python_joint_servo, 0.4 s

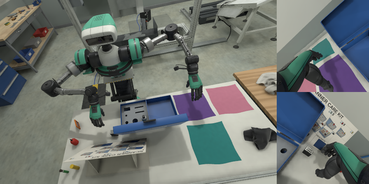R joints 89 50 -84 125 -128 86 -102, 464 -109 1008, 0 -1 -100, 100 -5 0, 60, tips 15 10 124, 21 85 126, 4 85 125, -12 84 122, -27 87 109. L joints 62 113 -60 109 102 -48 -1, 401 518 1047, 0 0 -100, -100 0 0, 96, tips 15 12 123, 21 -106 124, 4 -106 125, -13 -107 122, -28 -104 102. Torso joints 281. Base. Camera 894 201 1781, -62 -4 -78, 12 98 -14
right.servo_j([1.558, 0.871, -1.464, 2.181, -2.238, 1.499, -1.783])
right.gripper.move(0.060)
right.move_thumb(0.015, 0.010, 0.124)
right.move_index(0.021, 0.085, 0.126)
right.move_middle(0.004, 0.085, 0.125)
right.move_ring(-0.012, 0.084, 0.122)
right.move_little(-0.027, 0.087, 0.109)
left.servo_j([1.087, 1.966, -1.048, 1.907, 1.772, -0.841, -0.012])
left.gripper.move(0.096)
left.move_thumb(0.015, 0.012, 0.123)
left.move_index(0.021, -0.106, 0.124)
left.move_middle(0.004, -0.106, 0.125)
left.move_ring(-0.013, -0.107, 0.122)
left.move_little(-0.028, -0.104, 0.102)
torso.move(0.281)
base.move(0.000, 0.000, 0.000)

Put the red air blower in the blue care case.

right.servo_j([1.537, 1.135, -1.433, 2.201, -2.197, 1.380, -1.931])
right.move_thumb(0.015, 0.009, 0.124)
right.move_ring(-0.012, 0.085, 0.122)
left.servo_j([1.086, 1.966, -1.047, 1.907, 1.770, -0.841, -0.011])
